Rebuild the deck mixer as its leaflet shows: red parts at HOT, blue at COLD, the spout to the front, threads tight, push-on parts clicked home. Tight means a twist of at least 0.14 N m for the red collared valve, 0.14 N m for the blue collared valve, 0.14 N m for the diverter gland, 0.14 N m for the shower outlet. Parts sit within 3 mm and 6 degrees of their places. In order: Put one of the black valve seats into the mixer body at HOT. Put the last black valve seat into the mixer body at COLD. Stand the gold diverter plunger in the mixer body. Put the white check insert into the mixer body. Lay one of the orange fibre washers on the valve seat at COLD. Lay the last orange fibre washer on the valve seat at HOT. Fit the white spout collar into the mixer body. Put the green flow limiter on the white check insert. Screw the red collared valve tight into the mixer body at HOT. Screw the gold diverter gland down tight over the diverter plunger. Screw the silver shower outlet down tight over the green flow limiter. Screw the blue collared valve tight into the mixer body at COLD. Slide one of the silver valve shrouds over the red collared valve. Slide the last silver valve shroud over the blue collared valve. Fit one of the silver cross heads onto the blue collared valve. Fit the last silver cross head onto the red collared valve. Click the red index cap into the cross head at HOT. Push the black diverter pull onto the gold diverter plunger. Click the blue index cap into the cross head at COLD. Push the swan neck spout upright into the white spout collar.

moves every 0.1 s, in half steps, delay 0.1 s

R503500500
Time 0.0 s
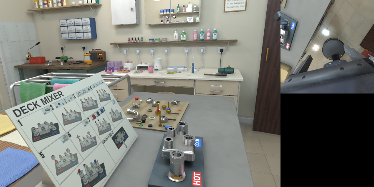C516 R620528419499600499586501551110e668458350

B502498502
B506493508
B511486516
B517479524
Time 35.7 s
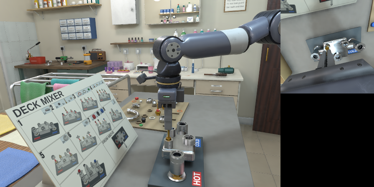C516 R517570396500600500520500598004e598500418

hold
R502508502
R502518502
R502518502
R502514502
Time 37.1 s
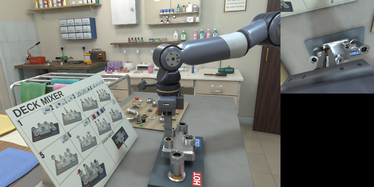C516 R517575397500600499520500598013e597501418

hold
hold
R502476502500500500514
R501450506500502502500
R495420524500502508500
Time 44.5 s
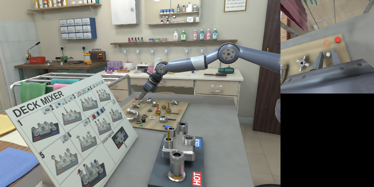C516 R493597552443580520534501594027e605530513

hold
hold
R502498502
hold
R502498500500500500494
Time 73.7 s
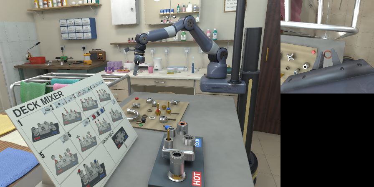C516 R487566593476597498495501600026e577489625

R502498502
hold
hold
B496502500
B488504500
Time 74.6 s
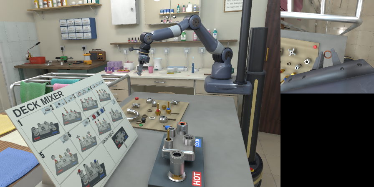C516 R497566584476597498494501600026e588488616

B449517501
B444519501
B440520501
B437521501
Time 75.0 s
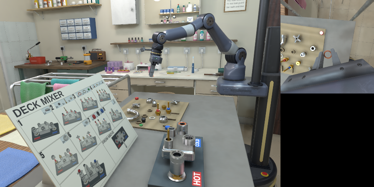C516 R517566568476597498494501600026e608488600

B434522501
B435521501
B436521501
B438521501
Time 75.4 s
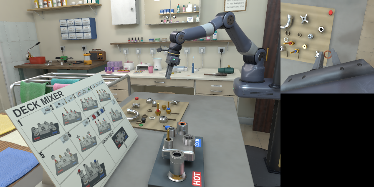C516 R541566549476597498494501600026e632489582

B442520501
B446518501
B452516501
B458514501
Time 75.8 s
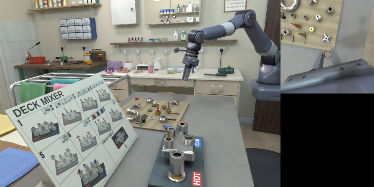C516 R562566532475597498493501600026e651488566

B465512500
B473509500
B482506500
B491503500
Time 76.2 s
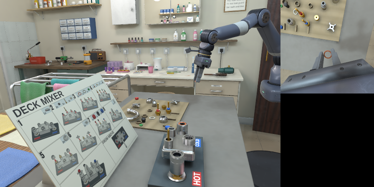C516 R572566524475597498493501600026e662488558

B498502500
B501506501
B501514500
B500522500
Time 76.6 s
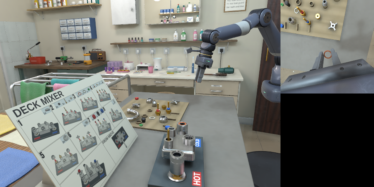C516 R571566520476597497493501600026e661489555

B500528500
B501534500
B501541500
B501547500
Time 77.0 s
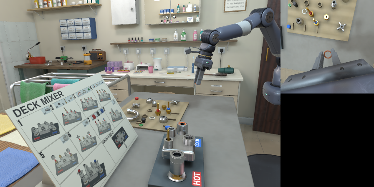C516 R566566508476597498493501600026e656489541

B501552500
B501556500
B501561500
B501564500
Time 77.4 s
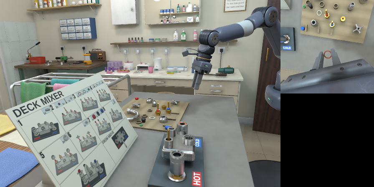C516 R558566485476597498493501600026e648489518

B501567500
B502570500
B502571500
B501572500
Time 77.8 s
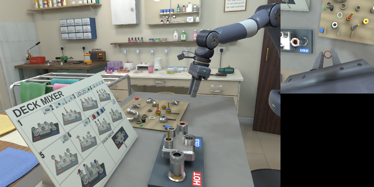C516 R547566456476597498493501600026e637489490

B501572501
B501571501
B501570500
B501569500
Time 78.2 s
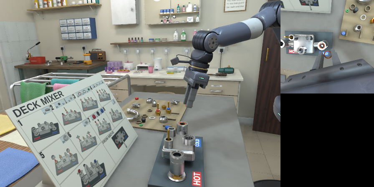C516 R536566427476597498493501600026e626488460

B501565500
B501562500
B501559500
B501554500
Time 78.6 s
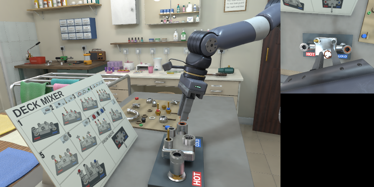C516 R527566401476597498493501600026e617488434

B501549500
B501543500
B501537500
B501531500
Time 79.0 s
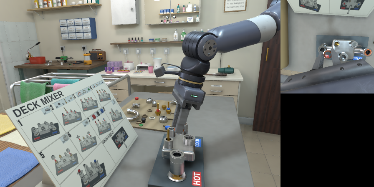C516 R520566382476597498493501600026e610488416

B501525500
B500518500
B500510500
hold
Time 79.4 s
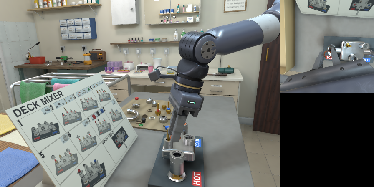C516 R517566375476597498493501600026e607488409

hold
hold
hold
hold
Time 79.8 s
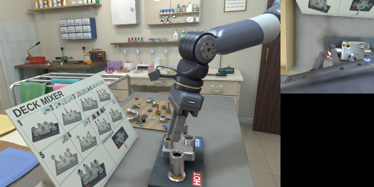C516 R517566375476597498493501600026e607488408

hold
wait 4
R506508507
R507520513500502500500
R509532521
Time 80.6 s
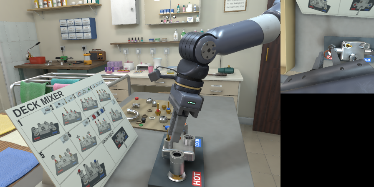C516 R517568376476597498494501600026e607488409

R511542524500502500500
R510536516
R505524505
R502510502
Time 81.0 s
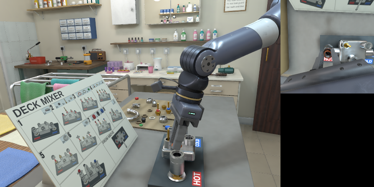C516 R519576379476597498495501600026e606489410

R502502502
hold
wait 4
R502506502
R502512500
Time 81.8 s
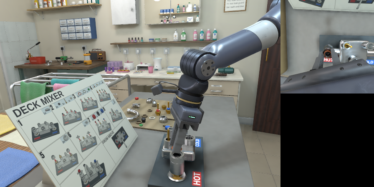C516 R519577379476597498495501600026e606489410

R502514500
R502510502
hold
R502500502
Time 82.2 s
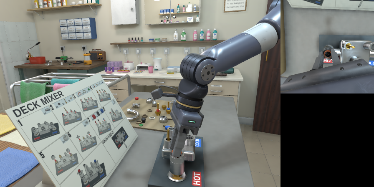C516 R519580379476597498495501600026e605490409

hold
hold
R502498502500500500510
R502498502500500500509
hold
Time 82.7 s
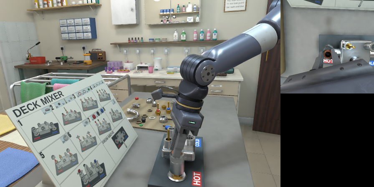C516 R519580379476597498495501600035e605490409

hold
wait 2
R503478503
R502454510500502500503
R498434537500506498500
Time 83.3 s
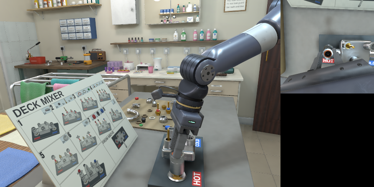C516 R519577379476597498495501600035e607488410

R495428571499508496500
R493438602499510494500
R494460616501512494500
R492480624501512494500
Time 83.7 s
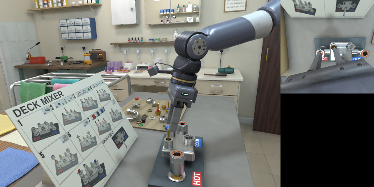C516 R517564396479598499501501600038e608483420

R490490625501510494500
R491500627501510494500
R491508627501510494500
R491514627499512494500
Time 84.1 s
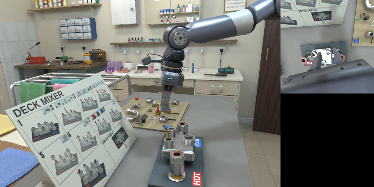C516 R515563424484599501509501600038e605484432

R492516624499512494500
R493522626501512494500
R492528623501510494500
R491534621499510496500
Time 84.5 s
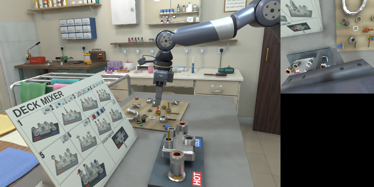C516 R512567451488599501518501598038e600491444

R493540618499512496500
R492548614499512494500
R493558608499510494500
R495568591499510496500
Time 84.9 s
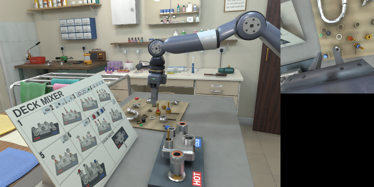C516 R509577476493600500526501597038e593505457

R498572566502508498500
R499562535502504498500
R501544512
R500518500
